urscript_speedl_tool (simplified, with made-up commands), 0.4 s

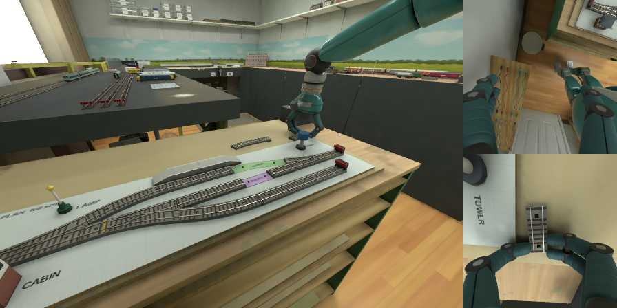R 251 240 561, 0 100 2, -58 -2 81, 21, tips 0 -21 129, 12 17 130, -12 17 131. L -388 -88 -228, 0 100 0, 79 0 61, 126, tips 0 75 145, 12 -74 147, -12 -74 147. Base. Head -43 30. Camera 254, 0 49 87, 100 0 0

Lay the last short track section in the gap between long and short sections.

right: speedl(in_tool([0.035, -0.014, -0.122, -0.01, 0.02, 0.03]), a=5)
right: rq_move(243)
right: set_thumb([0.000, 0.003, -0.001])
right: set_index([0.000, -0.006, 0.000])
right: set_middle([0.000, -0.002, 0.000])
left: speedl(in_tool([0.000, 0.000, 0.000, 0.00, 0.00, 0.00]), a=5)
left: rq_move(0)
left: set_thumb([0.000, 0.000, 0.000])
left: set_index([0.000, 0.000, 0.000])
left: set_middle([0.000, 0.000, 0.000])
set_base([0.000, 0.000, 0.000])
set_head([0.00, 0.00])
